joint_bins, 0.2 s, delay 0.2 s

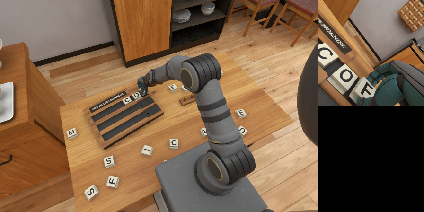R joints -1 45 5 96 20 2 -27, 593 64 48, 0 0 -100, 99 17 0, 31, tips 13 16 104, 20 60 105, 5 60 105. Torso joints 593. Base. Camera 20 244 794, 49 -24 -84, -43 -90 0

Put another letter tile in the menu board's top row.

125 129 126 128 129 127 129 50 128 128 128 128 128 128 128 128 128 128 128 128 128
